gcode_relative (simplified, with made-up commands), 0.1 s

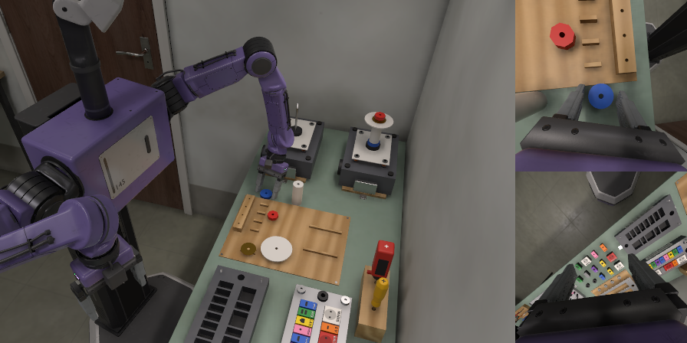R 369 -329 373, 0 0 -100, 29 96 0, 94. L 333 388 14, -3 -42 -91, -100 6 0, 58. Base. Camera 814 -606 1092, -35 66 -66, 88 47 1

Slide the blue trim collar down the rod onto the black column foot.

T2 G91 G1 X0.0 Y0.0 Z0.0 A0.0 B0.0 C0.0 S18.4
